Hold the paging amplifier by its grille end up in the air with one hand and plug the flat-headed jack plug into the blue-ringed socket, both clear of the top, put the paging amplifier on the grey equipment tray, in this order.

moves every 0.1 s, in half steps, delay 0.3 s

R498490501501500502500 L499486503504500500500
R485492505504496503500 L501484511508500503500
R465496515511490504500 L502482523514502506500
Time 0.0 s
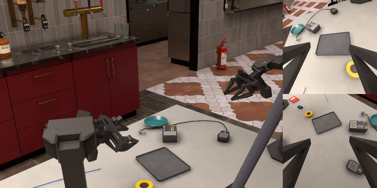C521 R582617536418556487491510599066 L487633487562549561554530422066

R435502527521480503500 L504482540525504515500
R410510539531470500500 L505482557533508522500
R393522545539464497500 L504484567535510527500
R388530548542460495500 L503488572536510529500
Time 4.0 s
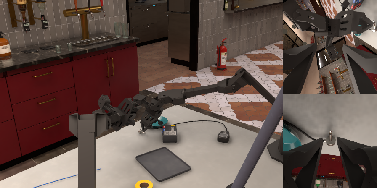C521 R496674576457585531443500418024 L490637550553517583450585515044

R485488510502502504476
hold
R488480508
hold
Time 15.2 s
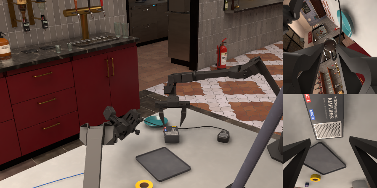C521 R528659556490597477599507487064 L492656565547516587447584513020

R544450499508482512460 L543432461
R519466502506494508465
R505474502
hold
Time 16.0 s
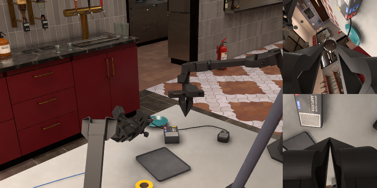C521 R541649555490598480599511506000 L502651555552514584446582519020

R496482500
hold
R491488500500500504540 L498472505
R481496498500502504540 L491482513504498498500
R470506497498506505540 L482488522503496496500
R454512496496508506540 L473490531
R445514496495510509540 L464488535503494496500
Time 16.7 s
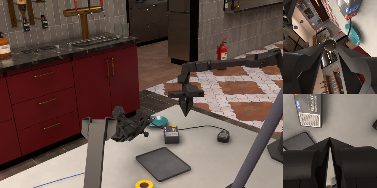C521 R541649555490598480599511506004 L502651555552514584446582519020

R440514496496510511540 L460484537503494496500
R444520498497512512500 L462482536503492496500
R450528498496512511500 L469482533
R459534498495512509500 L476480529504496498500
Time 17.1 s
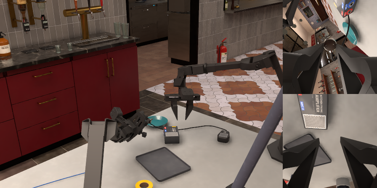C521 R536653554489597478599512501040 L499653558551515585447583517020

R466532499495510509500 L483478524504496498500
R473526500498508510500 L485476519
R479518499499506507500
R488514499498504505500
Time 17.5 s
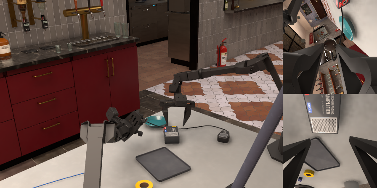C521 R530660554485596477599515494066 L495655562548515586448584514020

hold
hold
hold
hold
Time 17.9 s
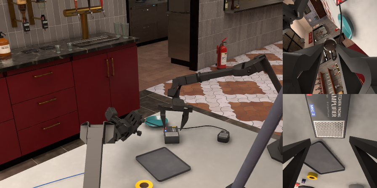C521 R527664554481595476598517491066 L493655563548515587448584514020

R496492502502502504500
R496492506503502505500
R496492506503502507500
R496492506504502509500
R495504503503500507500
R491510500503500505500
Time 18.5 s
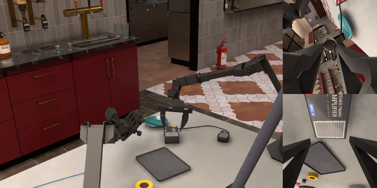C521 R527665554481595476598518491066 L493655563548515587448584514020

R485506501
R483502502502502504500
R481494502502504504500
R479486503502504504500
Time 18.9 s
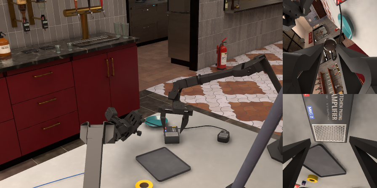C521 R527668555479595477598520491066 L493655563548515587448584514020

R481488502502502495500
R483494502500500487500
R487500500498498483500
R489506501499496485500
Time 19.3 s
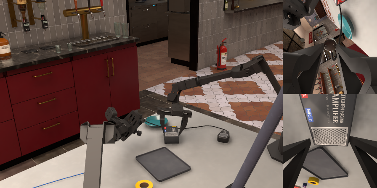C521 R526670555479595478598518488066 L493655563548515587448584514020

R487510502
R487514502501496497500
R489520496
R492526493501496502500
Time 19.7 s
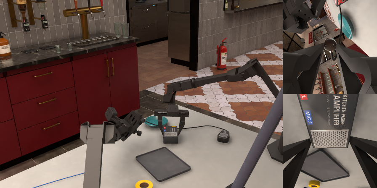C521 R525671555489597477599509488066 L493655563548515587448584514020

R493520490
R495514489499496503460
R496504491499498503460
R495498494499498503460
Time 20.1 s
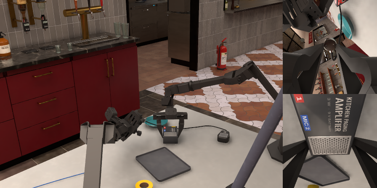C521 R525675555492597477599506488066 L493655563548515587448584514020

hold
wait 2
R495498494499498503510
hold
R495496494500502500500
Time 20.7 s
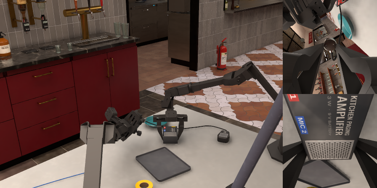C521 R525677555492597476599506489065 L493655563548515587448584514020

R496492495500508500500
R494490496500512500500
R495490498500508500500
hold
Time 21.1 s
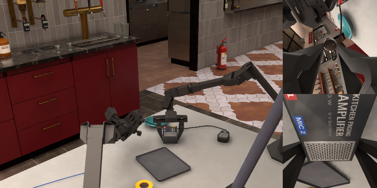C521 R525678555492597476599505489066 L493655563548515587448584514020

hold
hold
R495488498501500502460
R495488498501500502460
R495488498501500502460
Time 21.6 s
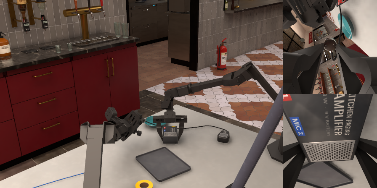C521 R525678555492597476599504484066 L493655563548515587448584514020

R495488498499500503490
R493488499499500503490
R495488498499500503490
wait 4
R490466503503500505500
R487446504504500509500
R484424508505500511500
R482402509505500515500
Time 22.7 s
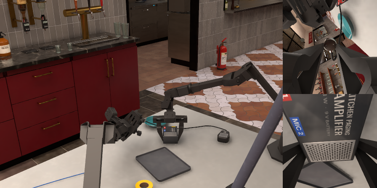C521 R525679555493597476599504484065 L493655563547515587448584514020

R493380508
R508366507507498514500 L499470503
R529362506507492514500 L512454488509502500500
R550370502509484514500 L527436469512504501500
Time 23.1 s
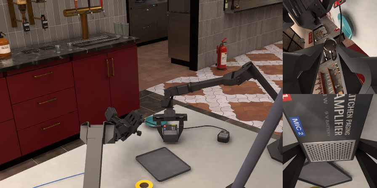C521 R525675555493597476599503484065 L493655563547515587448584514020

R567384501511474514500 L547422451514508502500
R577398498514468515500 L568402438519512502500
R589414495515460517500 L577406430520516506500
R595430494517454516500 L579420424520520508500
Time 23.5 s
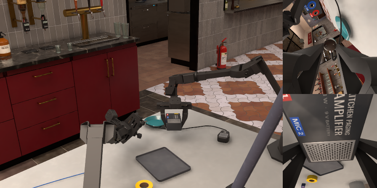C521 R530660555491597478599507491065 L494657561547517586447584513020

R590448490519448517500 L579428424520522510500
R582462485520444519500 L581434428523524511500
R564478480520442519500 L588438433524528513500
R547490477520442519500 L597444442525532515500
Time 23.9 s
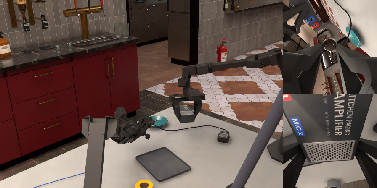C521 R544652553492598482598511516065 L506651550554515583444580523020

R525500474518446518500 L595458463522532514500
R505506473517454516500 L585474483519528513500
R487510477511468513500 L564478504
R476510483 L543492515
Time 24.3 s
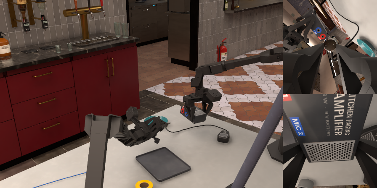C521 R555653551490599488586515548065 L519650540565514575442572537020

R479502488 L523488516
R487502495502498504500
hold
L503476507
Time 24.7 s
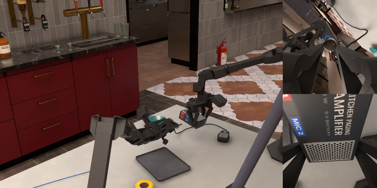C521 R554656547487599491576516563065 L529651539572513568443568547020

hold
L504474509
L506472513
L508468516505498497500
L511466519505496497500
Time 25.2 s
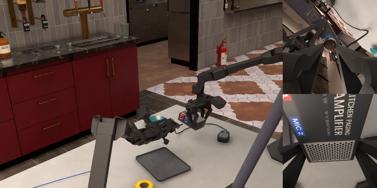C521 R554657547488599491576515563065 L530651540572513568443567547020

L515466522
L517468521506496499500
L516472519
L514474515506498499500
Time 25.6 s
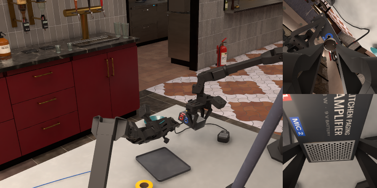C521 R554657547488599491576515563065 L530650541571513569442567546020

L511476513
hold
L506476508
hold
